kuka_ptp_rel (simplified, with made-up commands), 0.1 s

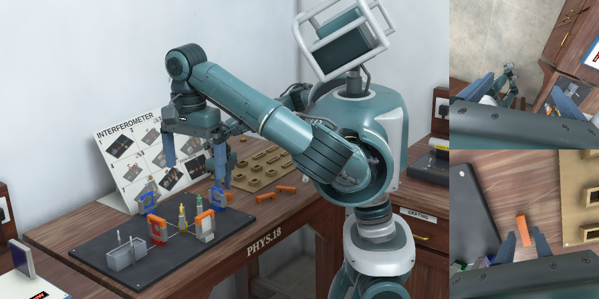R joints 50 69 -67 92 -104 76 57, 430 -420 887, 0 0 -100, -57 -82 0, 33. L joints 160 61 -127 94 -58 115 -89, 360 378 1329, 0 1 -100, 89 -46 0, 110. Torso joints 476. Base. Camera 137 1479 1824, 13 -91 -38, -99 -12 -7

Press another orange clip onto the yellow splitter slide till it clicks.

R: PTP_REL {A1 -0.42, A2 -0.32, A3 -0.20, A4 -0.50, A5 -0.25, A6 -0.64, A7 -0.11}
